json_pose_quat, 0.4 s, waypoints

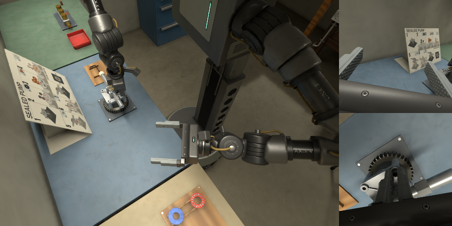R 458 -46 118, 0 0 -100, 24 97 0, 8. L 457 332 304, 84 -54 -7, -55 -84 -5, 110. Base. Camera 553 571 868, -26 -47 -84, -88 48 1
{"right": {"position": [0.458, -0.046, 0.118], "rotation": [0.002, -0.120, -0.993, -0.001], "gripper": 0.008}, "left": {"position": [0.457, 0.332, 0.304], "rotation": [0.176, 0.696, -0.226, 0.659], "gripper": 0.110}, "base": [0.000, 0.000, 0.000]}

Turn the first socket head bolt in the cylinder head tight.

{"right": {"position": [0.458, -0.045, 0.118], "rotation": [0.001, -0.547, -0.837, -0.001], "gripper": 0.000}}
